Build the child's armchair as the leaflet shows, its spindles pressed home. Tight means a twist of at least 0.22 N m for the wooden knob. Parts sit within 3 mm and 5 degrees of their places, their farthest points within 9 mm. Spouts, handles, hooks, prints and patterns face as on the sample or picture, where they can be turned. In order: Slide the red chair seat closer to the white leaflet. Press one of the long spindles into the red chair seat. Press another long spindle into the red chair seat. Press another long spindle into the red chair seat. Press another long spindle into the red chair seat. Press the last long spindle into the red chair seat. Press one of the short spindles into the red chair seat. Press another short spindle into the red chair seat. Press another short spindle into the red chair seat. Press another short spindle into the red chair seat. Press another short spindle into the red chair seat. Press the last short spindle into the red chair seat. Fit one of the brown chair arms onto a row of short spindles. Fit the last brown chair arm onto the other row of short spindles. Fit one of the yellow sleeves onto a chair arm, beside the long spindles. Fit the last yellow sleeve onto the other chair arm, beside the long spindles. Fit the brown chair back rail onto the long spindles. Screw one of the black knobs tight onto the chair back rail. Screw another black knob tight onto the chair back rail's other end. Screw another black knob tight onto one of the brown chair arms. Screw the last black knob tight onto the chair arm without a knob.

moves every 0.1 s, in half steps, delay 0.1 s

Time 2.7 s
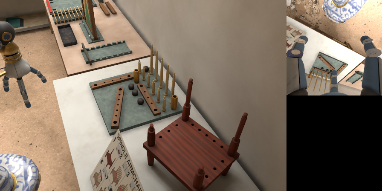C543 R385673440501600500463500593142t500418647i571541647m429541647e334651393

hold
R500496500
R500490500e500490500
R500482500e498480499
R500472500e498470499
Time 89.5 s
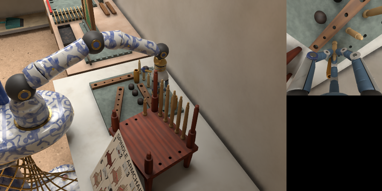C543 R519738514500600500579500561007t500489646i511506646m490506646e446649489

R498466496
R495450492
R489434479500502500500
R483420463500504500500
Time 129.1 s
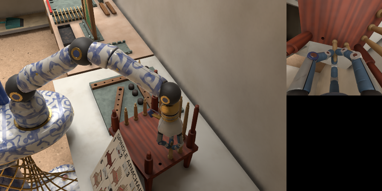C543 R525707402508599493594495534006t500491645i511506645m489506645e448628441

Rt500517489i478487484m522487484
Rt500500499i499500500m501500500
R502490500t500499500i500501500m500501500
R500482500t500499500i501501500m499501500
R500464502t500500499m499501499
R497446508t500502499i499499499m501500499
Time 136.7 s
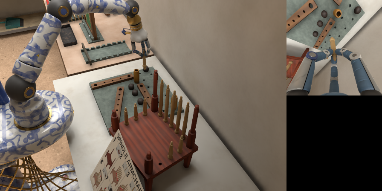C543 R499694533523597500588480544007t500488646i510506646m490506646e414614493

R497462381498510502500
R497462381498510500500
R497462383498508500500
R495462383498510502500
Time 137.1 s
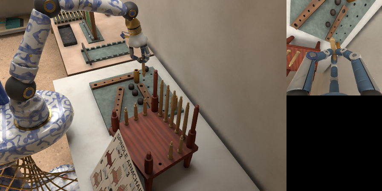C543 R497685507523597498591480537007t500488646i510506646m490506646e409603479

R497462381498510502500
R497462381498510502500
R497462381500510502500
R497464383500508502500
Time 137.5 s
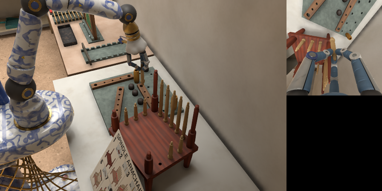C543 R496677480522598496593480530007t500488646i510506646m490506646e405597467

R499468384498508502500
R504482386498510500500
R514498389498510500500e515504487
R524518389498508502500
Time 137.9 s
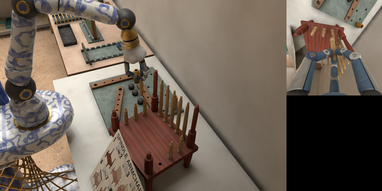C543 R496672454521598495595481524007t500488646i510506646m490506646e405595460

R532534392498508502500
R536540392500508500500
R536544392500508498500
R536544392498508500500
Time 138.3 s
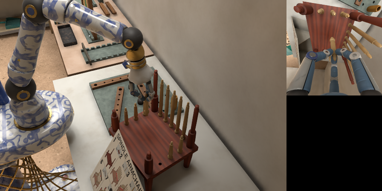C543 R503679430519598494597482518007t500488646i510506646m490506646e417600457

R536544392498508500500
R536546394500508498500
R535546400500508498500
R528546418498506498500
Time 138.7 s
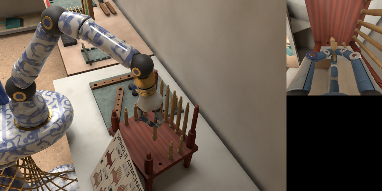C543 R511689406519598492598482512007t500488646i510506646m490506646e432610448

R520546441498504498500
R512536469
R505526488500502500500
R500514498
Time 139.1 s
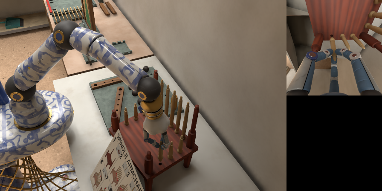C543 R515698395519598491598482509007t500488646i510506646m490506646e438615443

R500508502
R500504502
Ri482488488m518490489e502502506
hold
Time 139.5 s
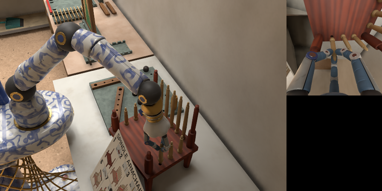C543 R515700395518598491598482509007t500488646i510506646m490506646e439616444

hold
hold
R500502500
R498506502
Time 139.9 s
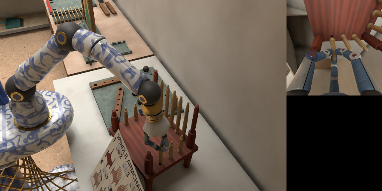C543 R515700395518598491598482509007t500488646i510505646m490505646e439616444

R498510502
R500510502
R500512500
R500510500
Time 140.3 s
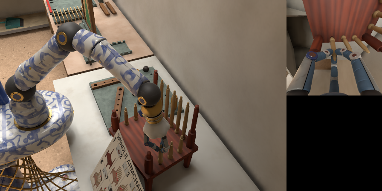C543 R514703395518598491598482509007t500488646i510505646m490505646e439616444

R500506500
hold
hold
hold
R500508500t500523486i472483477m528485478
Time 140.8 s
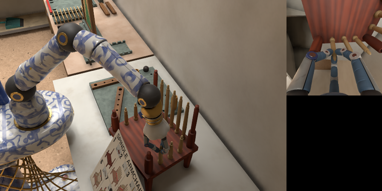C543 R514704395518598491598482509007t500488646i510505646m490505646e439617444

R500518500t500533476i462478461m538479462
R500518500t500533475i461477459m538478460
R500516500
R498516500
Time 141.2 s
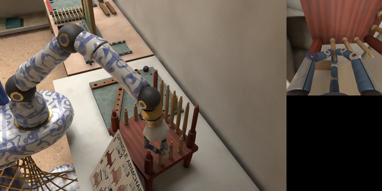C543 R515706395518598491598482509006t500490645i510506646m491506646e440617444

R500520500m538477460
R502520500502500502500
hold
hold
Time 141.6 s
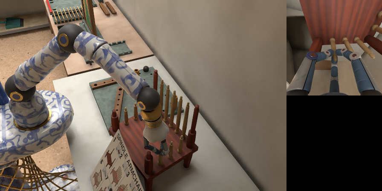C543 R514707395519598492598482509005t500490645i509506646m491506646e440618443

R500512502
R500506502
R502502502
R500496500
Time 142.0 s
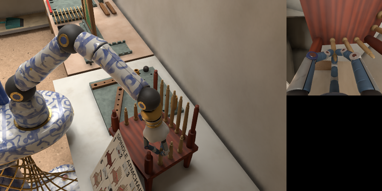C543 R514707395518598492598483509005t500490645i509506646m491506646e440618443

R500496500
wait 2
R500498502t500517489i477486483m523487483
Rt500501500i499500500m501500500
R500490502t500499500i501500500m500501500
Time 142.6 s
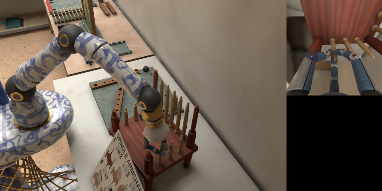C543 R515706395518598492598483509008t500488645i510506646m490506646e440618443

R500482502t500499500i501501500m499501500
R498466506t500499499i501501499
R495454514t500502499i499500499m502499499
R487450537t500496500i505503500m496502499
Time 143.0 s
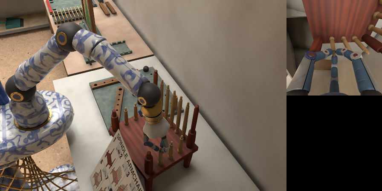C543 R514700397518598492598483509010t500487645i511507646m488507646e438615444

R475454564t500488501i510506501m490505500
R467458588t500482502i515508501m485508501e448458552
R462462604t500484501i514507501m486508501
R460468611500502502500
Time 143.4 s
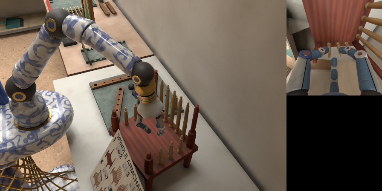C543 R508690415519598492598482509041t500470647i524514647m476514647e426605455

R460476611500504504500
R462492613504508504500m498501500
R466508614506514506500
R468520614507520509500
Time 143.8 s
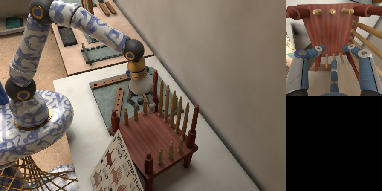C543 R499688440516598492599484502051t500466646i529516647m471517647e415600463

R468530614507524511500
R468534614509524511500e495510546
R470534614509524511500
R476540611509526511500
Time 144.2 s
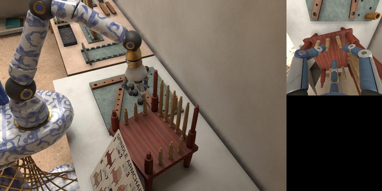C543 R492695466507600496598492483051t500466646i529517647m471517647e413602473

R484548605511530513500
R499558602515538515500
R511566597517542515500
R517572594517544517500
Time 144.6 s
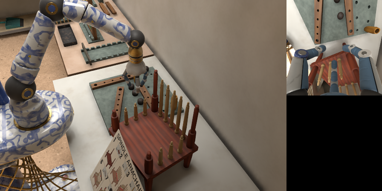C543 R491710492495600507588508453051t500466646i529517647m471517647e420611483

R521576594517546517500
R523578592517548517500
R521576592519548517500
R521576590519548515500
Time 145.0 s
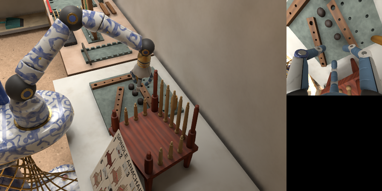C543 R495725511487597520567524429051t500466646i529517647m471517647e432627491

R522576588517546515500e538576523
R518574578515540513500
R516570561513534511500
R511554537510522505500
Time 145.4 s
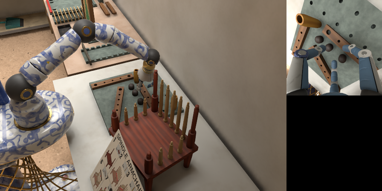C543 R499741529484593534539538416051t500466646i529517647m471517647e439643495

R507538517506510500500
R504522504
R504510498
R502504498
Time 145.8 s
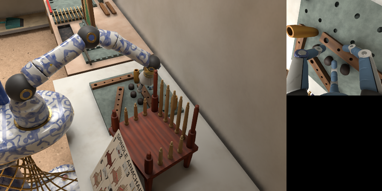C543 R500747531485592537535540415051t500466646i529517647m471517647e441647495

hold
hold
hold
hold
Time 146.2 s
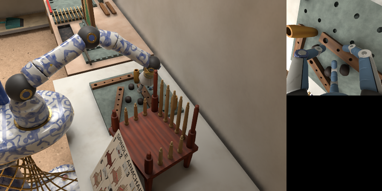C543 R500747531485592537535540415051t500466646i529517647m471517647e441647495

hold
R502506500
R502516500
R502524498
R502528498
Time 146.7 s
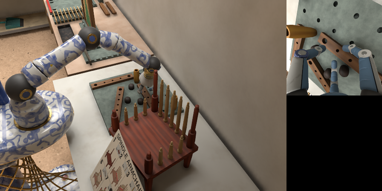C543 R500749531485592537535540415051t500466646i529517647m471517647e442649495

R500524500
R500520500
R500510500
hold
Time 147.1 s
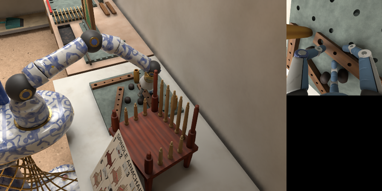C543 R500755531485592537535540415051t500466646i529517647m471517647e443652495

R500500500
Rt500503500i497498500m503498500
Rt500508500i495497500m505497500
Rt500505500i495497500
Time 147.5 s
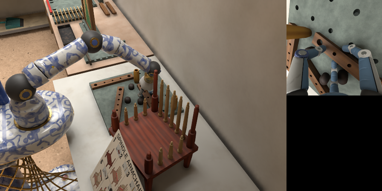C543 R500755531485592537535540415045t500470647i527515647m473516647e443652495

Rt500505500i495497500m505497500
Rt500501500i497499499m503499499
Rt500504499i493497497m507496497
Rt500506497i489495495m511494495
hold
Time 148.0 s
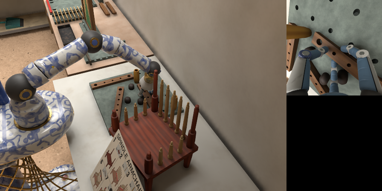C543 R500755531485592537535540415038t500475646i525513647m475513647e443652495

Ri489496496
Rt500501500
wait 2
R500492500
R500482498500502500500
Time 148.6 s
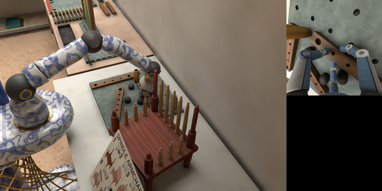C543 R500755531485592537535540415034t500479644i524511646m475511646e443652495

R502462496500504500500
R504442494500508500500
R509422489498518500500
R515406483498528502500e472442498
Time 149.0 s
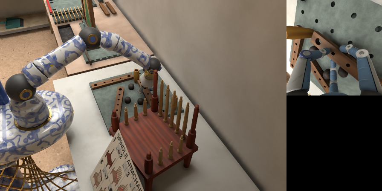C543 R501745530487592538530540414034t500479644i524511646m475511646e440643494

R520394477500536502500
R522388472498542500500
R515390461498542500500
R508394450498540500500
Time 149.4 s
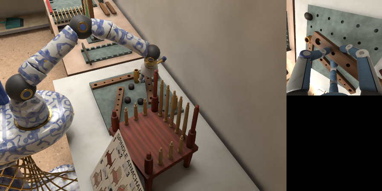C543 R506721524498592540504540408034t500479644i524511646m475511646e432627491

R498398440498536500500
R491402431498534502500
R487402429498534502500e450442474
R489402429498534500500e448448474
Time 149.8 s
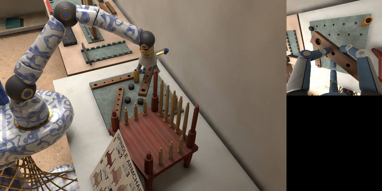C543 R505699510509592538478539411034t500479644i524511646m475511646e421612484

R487404429498534500500
R487404427498534502500
R489404427498534502500
R489406427498534502500
